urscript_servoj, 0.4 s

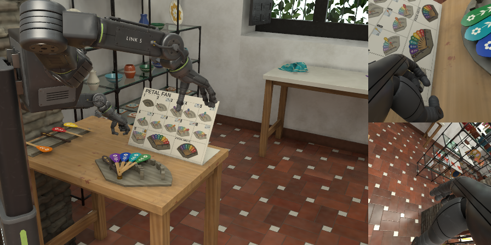R joints 45 131 -49 128 112 -39 5, 336 -451 1299, 0 0 -100, 100 0 0, 81, tips 13 -10 103, 18 89 104, 3 90 105, -11 90 102, -24 88 86. L joints -11 35 -4 102 -133 51 156, 420 291 917, 1 0 -100, -88 48 -1, 10, tips 15 -24 90, 15 -55 92, 5 -37 62, -9 -34 55, -18 -33 50. Torso joints 928. Base. Camera -235 -1300 1639, 50 79 -36, 85 -53 2
servoj([0.7879, 2.2932, -0.8600, 2.2282, 1.9462, -0.6889, 0.0952]) # right
rq_move(0) # right
set_thumb([0.013, -0.010, 0.103]) # right
set_index([0.018, 0.089, 0.104]) # right
set_middle([0.003, 0.090, 0.105]) # right
set_ring([-0.011, 0.090, 0.102]) # right
set_little([-0.024, 0.088, 0.086]) # right
servoj([-0.1883, 0.6141, -0.0769, 1.7768, -2.3170, 0.8960, 2.7307]) # left
rq_move(224) # left
set_thumb([0.015, -0.024, 0.090]) # left
set_index([0.015, -0.055, 0.092]) # left
set_middle([0.005, -0.037, 0.062]) # left
set_ring([-0.009, -0.034, 0.055]) # left
set_little([-0.018, -0.033, 0.050]) # left
set_torso([0.928])
set_base([0.000, 0.000, 0.0000])

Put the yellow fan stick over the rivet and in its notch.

servoj([0.7871, 2.2934, -0.8600, 2.2285, 1.9450, -0.6881, 0.0960]) # right
servoj([-0.3045, 0.5893, 0.2896, 1.6378, -2.2924, 0.8713, 2.7745]) # left
rq_move(223) # left
set_thumb([0.015, -0.023, 0.090]) # left
set_index([0.015, -0.055, 0.091]) # left
set_little([-0.017, -0.033, 0.049]) # left
set_base([0.000, 0.000, 0.0001])
